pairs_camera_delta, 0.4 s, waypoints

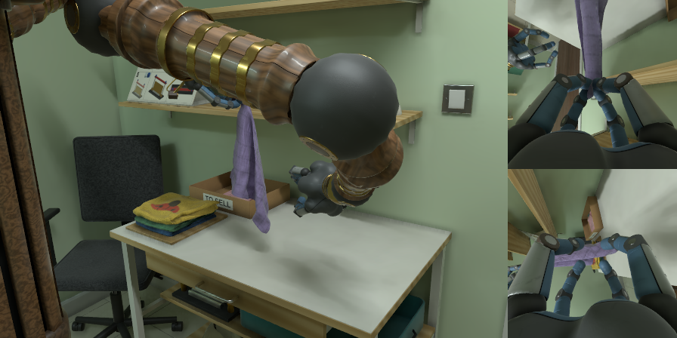R 147 54 1119, -16 8 98, -62 77 -16, 49, tips 0 -34 179, 35 0 179, 0 34 179, -35 0 179. L -47 -192 1221, 73 63 26, -55 32 77, 2, tips 0 12 175, 11 0 174, 2 -10 174, -10 2 174. Base. Camera 617, -4 -96 -28

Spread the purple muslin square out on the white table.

R: grip=-1 thumb thumb_x=+0 thumb_y=+0 thumb_z=+0 index index_x=+0 index_y=+0 index_z=+0 middle middle_x=+0 middle_y=+0 middle_z=+0 ring ring_x=+0 ring_y=+0 ring_z=+0 | L: position x=+0 y=+0 z=+0 grip=-2 thumb thumb_x=+0 thumb_y=-15 thumb_z=-10 index index_x=-24 index_y=+0 index_z=-17 middle middle_x=-2 middle_y=+23 middle_z=-17 ring ring_x=+23 ring_y=-2 ring_z=-16 | base forward=+0 left=+0 turn_left=+0.0
